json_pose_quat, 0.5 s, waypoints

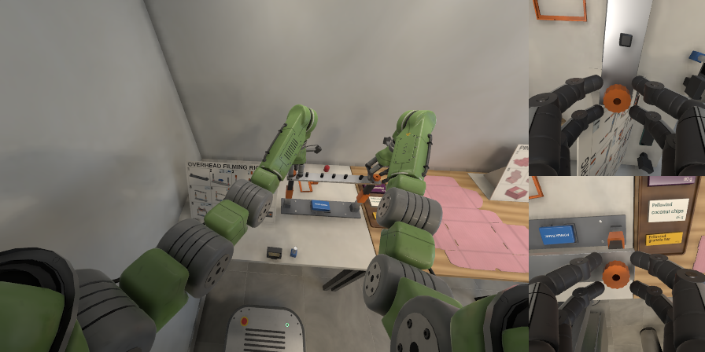R 621 -420 1078, 0 -1 -100, -3 -100 1, 28, tips 18 -22 146, 18 22 146, -18 22 146, -18 -22 147. L 623 -80 1077, 0 0 -100, -99 -11 0, 29, tips 19 23 146, 18 -22 147, -18 -22 147, -18 22 147. Base. Camera 113 3 1667, 63 4 -77, 7 -100 0
{"right": {"position": [0.621, -0.420, 1.078], "rotation": [0.003, 1.000, -0.014, 0.002], "gripper": 0.028, "thumb": [0.018, -0.022, 0.146], "index": [0.018, 0.022, 0.146], "middle": [-0.018, 0.022, 0.146], "ring": [-0.018, -0.022, 0.147]}, "left": {"position": [0.623, -0.080, 1.077], "rotation": [0.001, 0.744, -0.669, 0.002], "gripper": 0.029, "thumb": [0.019, 0.023, 0.146], "index": [0.018, -0.022, 0.147], "middle": [-0.018, -0.022, 0.147], "ring": [-0.018, 0.022, 0.147]}, "base": [0.000, 0.000, 0.000]}

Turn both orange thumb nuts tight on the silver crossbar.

{"right": {"gripper": 0.020, "thumb": [0.018, -0.018, 0.146], "index": [0.018, 0.018, 0.146], "middle": [-0.018, 0.018, 0.146], "ring": [-0.018, -0.017, 0.147]}, "left": {"position": [0.622, -0.080, 1.076], "rotation": [0.001, 0.745, -0.667, 0.000], "gripper": 0.019, "thumb": [0.019, 0.018, 0.146], "index": [0.018, -0.017, 0.147], "middle": [-0.018, -0.017, 0.147], "ring": [-0.018, 0.017, 0.147]}}
